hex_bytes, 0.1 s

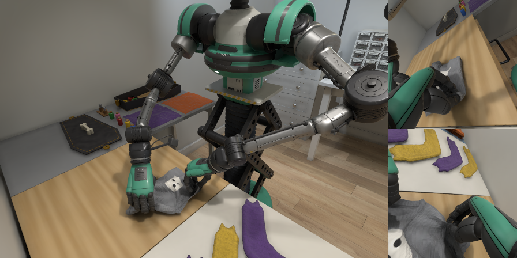R -158 539 479, -1 100 4, 10 4 -99, 0, tips 16 43 123, 21 57 126, 4 55 125, -12 50 122, -27 52 109. L -10 538 559, -9 99 4, 88 10 -46, 0, tips 16 -42 123, 22 -56 125, 5 -54 125, -12 -52 121, -28 -54 109. Base. Camera 1330, -2 50 87, 100 5 0

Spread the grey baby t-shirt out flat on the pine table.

7F47F77BC7EB8117E2FFF80080080080080080080080080080080080080080080080F7ED7BD7E67F6800FFF800800800800800800800800800800800800800800800800800800
